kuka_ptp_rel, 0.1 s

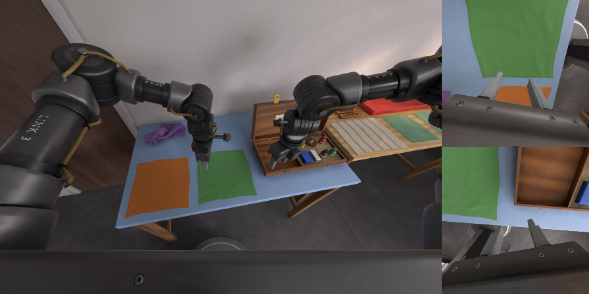R joints 106 32 -114 124 -70 3 151, 435 -222 161, 0 0 -100, 47 -88 0, 51. L joints 99 7 -111 103 -69 4 90, 469 61 122, 0 0 -100, -100 8 0, 53. Torso joints 738. Base. Head 0 52. Camera 126 0 648, 62 0 -78, 0 -100 0

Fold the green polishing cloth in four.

R: PTP_REL {A1 -0.38, A2 -0.76, A3 0.00, A4 -1.21, A5 0.14, A6 0.06, A7 -3.89}
R: GRIP(52.4)
L: PTP_REL {A1 -0.52, A2 0.11, A3 -0.16, A4 -0.20, A5 0.09, A6 -0.47, A7 0.85}
